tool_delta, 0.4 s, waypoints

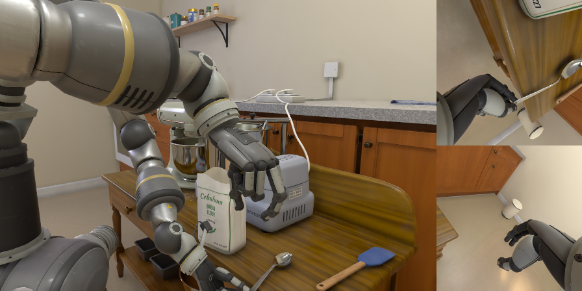R 47 157 379, 0 100 0, 80 0 -60, 32, tips 12 17 104, 20 62 105, 5 62 105, -8 34 55, -18 33 50. L 58 412 537, 87 -2 -49, -7 -99 -10, 0, tips 13 -34 104, 21 -43 105, 5 -44 104, -8 -33 52, -17 -33 47. Camera 408, 0 18 98, 100 1 0

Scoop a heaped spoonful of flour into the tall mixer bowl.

R500500500500500500501t501501500i500500500m500501500r500500500l500500500 L503514500499500499500t503479491i496511495m499507495r500500497l500499497
